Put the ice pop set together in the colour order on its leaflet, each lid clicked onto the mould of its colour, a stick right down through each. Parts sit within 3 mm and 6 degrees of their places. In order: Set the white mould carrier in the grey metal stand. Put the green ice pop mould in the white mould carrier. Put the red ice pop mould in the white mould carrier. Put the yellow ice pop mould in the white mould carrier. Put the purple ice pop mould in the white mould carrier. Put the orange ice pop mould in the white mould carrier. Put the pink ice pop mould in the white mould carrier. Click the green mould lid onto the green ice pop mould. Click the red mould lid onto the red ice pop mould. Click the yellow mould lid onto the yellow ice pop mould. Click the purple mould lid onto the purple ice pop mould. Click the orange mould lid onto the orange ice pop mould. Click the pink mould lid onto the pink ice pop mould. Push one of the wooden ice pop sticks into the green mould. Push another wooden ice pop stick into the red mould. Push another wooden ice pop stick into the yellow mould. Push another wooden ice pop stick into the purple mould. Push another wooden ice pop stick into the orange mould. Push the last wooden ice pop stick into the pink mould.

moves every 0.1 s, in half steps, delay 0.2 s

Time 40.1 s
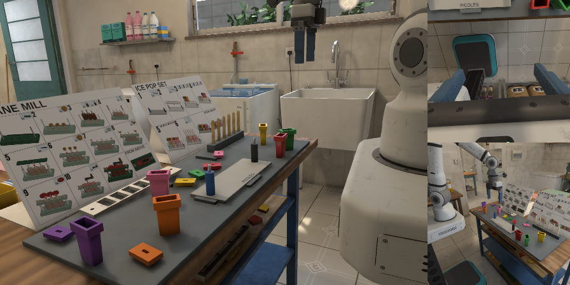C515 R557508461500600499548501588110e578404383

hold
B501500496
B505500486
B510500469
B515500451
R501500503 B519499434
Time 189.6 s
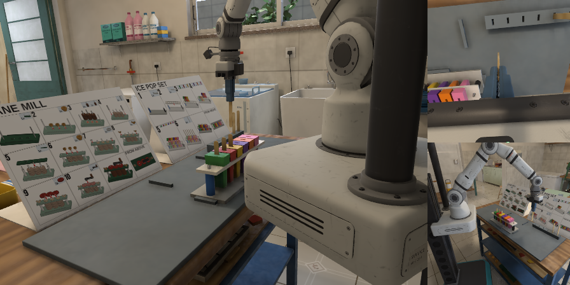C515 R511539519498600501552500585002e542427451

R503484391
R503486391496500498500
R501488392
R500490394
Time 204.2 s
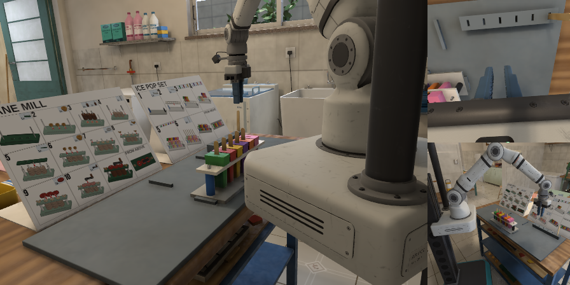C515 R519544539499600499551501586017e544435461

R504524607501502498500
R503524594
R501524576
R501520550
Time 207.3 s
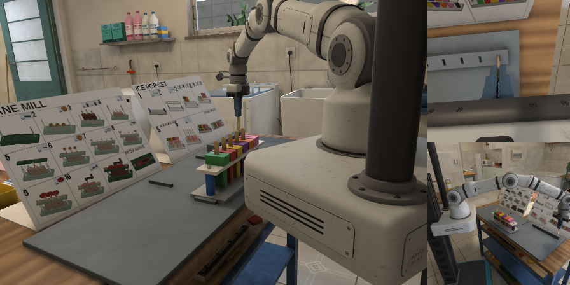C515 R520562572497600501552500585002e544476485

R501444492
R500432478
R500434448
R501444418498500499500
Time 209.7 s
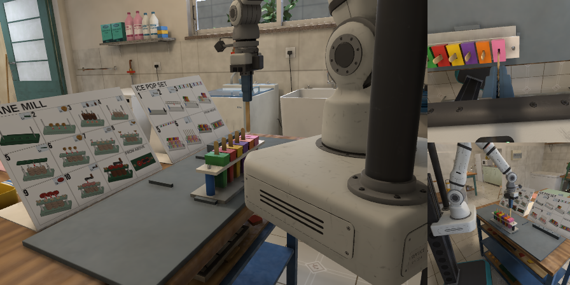C515 R522534479500600499552500585002e551409421

R499512502
R499524502502500501500
R499540502
R500552500
R500556500
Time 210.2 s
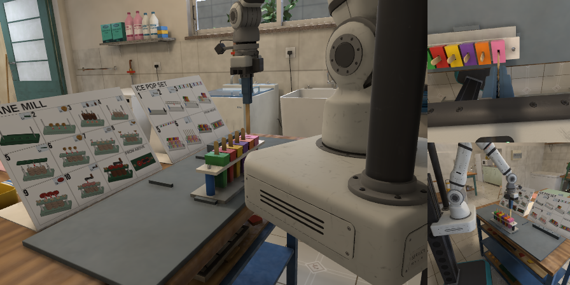C515 R522536480500600500552500585002e550409423

R500554500
R498550499
R498546499
R500536500
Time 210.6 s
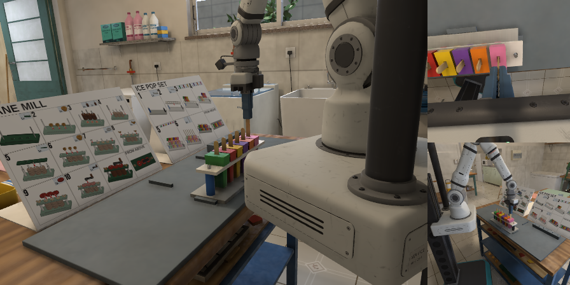C515 R522548480500600500552500585002e546414431

R500528500
R500518500
R500512500
hold
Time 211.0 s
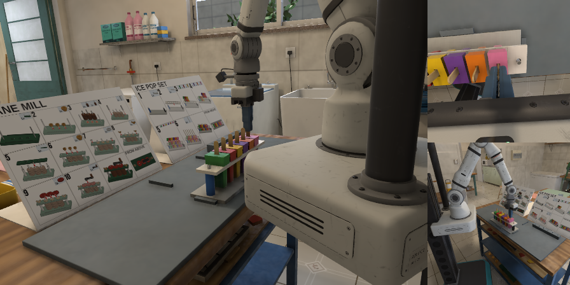C515 R522556480500600500552500585002e543417438

hold
hold
R500502500500500500515
hold
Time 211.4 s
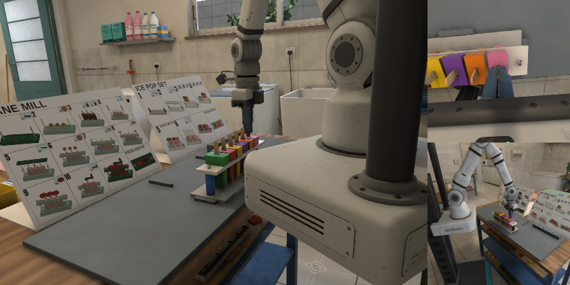C515 R522557480500600500552500585002e543418438

hold
hold
hold
hold
hold
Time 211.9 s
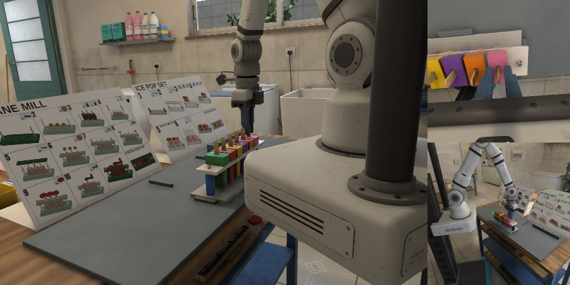C515 R522558480500600500552500585017e543418439

R500500500
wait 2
R500484500
R500464500500500500533
R500434496
R499408491
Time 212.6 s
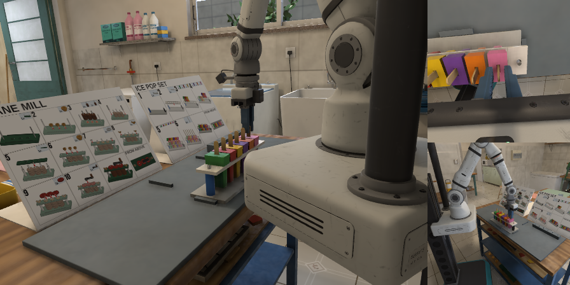C515 R522556480500600500552500585017e543417438

R497398475
R495402459
R494416452
R495434453
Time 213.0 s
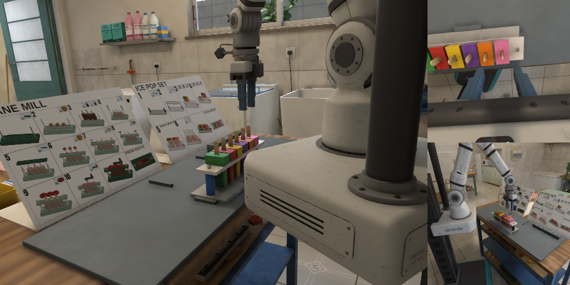C515 R521536476500600501552500585049e550410423

R496456466
R498474480
R499488493
hold
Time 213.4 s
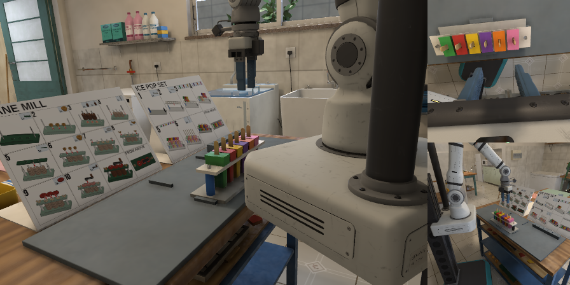C515 R520523467500600501552499585050e556405407

R500500500
hold
hold
hold
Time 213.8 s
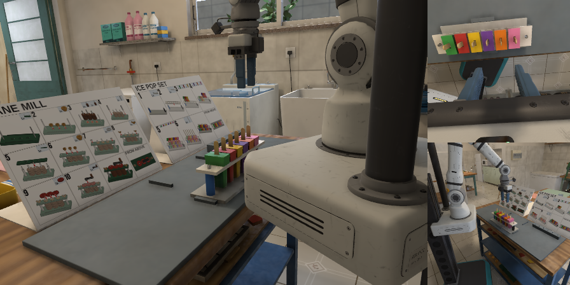C515 R520523467500600500552500585050e557404405

hold
hold
hold
hold
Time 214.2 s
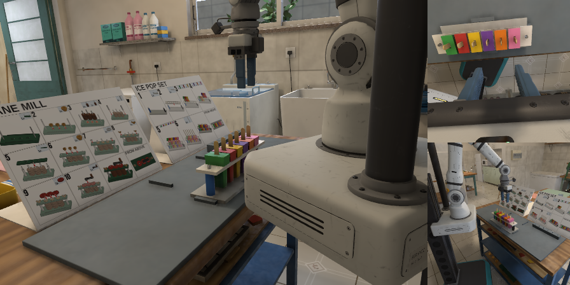C515 R520523467500600500552500585050e557404405

done
